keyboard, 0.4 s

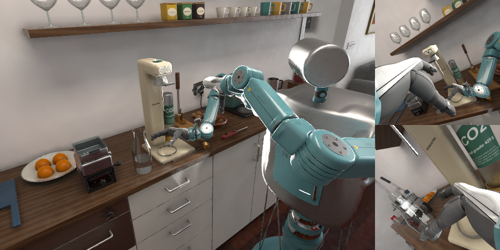R -139 520 942, -69 11 -71, -72 0 70, 96, tips 15 -12 123, 21 105 124, 4 106 125. L 70 290 815, -16 86 49, 70 45 -56, 96, tips 15 12 123, 21 -106 124, 4 -106 125. Camera 630, -2 43 90, 100 4 0

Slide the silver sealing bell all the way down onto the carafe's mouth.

R> a20 f6 s15 x2 thumb 0 2 1 index 0 -2 1 middle 0 -1 0
